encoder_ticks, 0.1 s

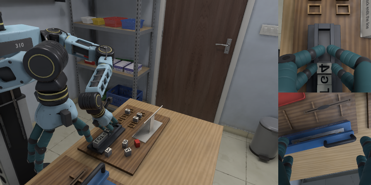R joints 92 23 -73 59 -98 107 137, 590 -173 281, 0 0 -100, 21 98 0, 112, tips 19 -66 131, 19 66 131, -19 66 131, -19 -66 131. L joints 79 23 -100 88 -111 103 69, 467 167 74, -1 50 -86, 100 3 0, 1, tips 19 11 128, 19 -7 127, -19 -19 130, -19 18 130. Torso joints 714. Base. Camera 915 -397 623, -42 78 -46, 87 49 5
3099,2311,1218,2723,939,3260,3611,112,19,-66,131,19,66,131,-19,66,131,-19,-66,131,2950,2307,905,3050,789,3225,2838,1,19,11,128,19,-7,127,-19,-19,130,-19,18,130,714,0,0,2048

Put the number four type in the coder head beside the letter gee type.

3099,2311,1218,2723,939,3260,3611,112,19,-66,131,19,66,131,-19,66,131,-19,-66,131,2947,2304,903,3047,787,3222,2840,1,19,10,128,19,-6,126,-19,-8,127,-19,7,126,714,0,0,2048
